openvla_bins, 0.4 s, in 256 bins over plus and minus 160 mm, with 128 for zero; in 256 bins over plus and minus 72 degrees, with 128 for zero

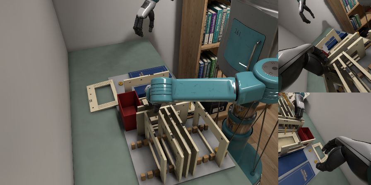R 30 -288 1032, 5 77 64, -76 45 -47, 45, tips 15 17 124, 24 77 125, 6 77 126. L 56 55 825, 2 69 72, 26 69 -67, 17, tips 15 -31 125, 24 -62 125, 7 -63 125. Base. Camera 748, -5 -77 -64

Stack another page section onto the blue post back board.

128 128 128 128 128 128 120 128 128 128 128 128 128 128 128 128 130 133 135 128 128 128 45 128 128 128 128 128 128 128 128 128 128 128 128
